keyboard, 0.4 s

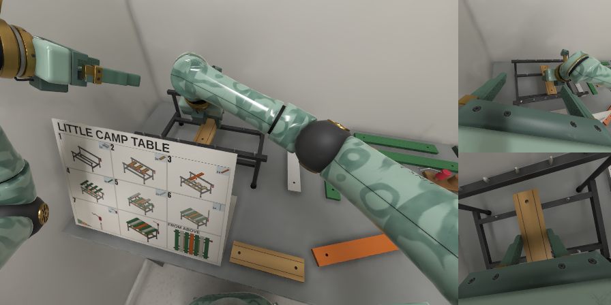R -61 395 439, 8 93 35, 97 1 -24, 49. L -227 183 350, 42 57 70, 86 0 -52, 110. Base. Camera 540, 0 78 63, 100 0 0

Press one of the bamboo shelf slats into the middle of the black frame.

R> a3 f23 w1 x10
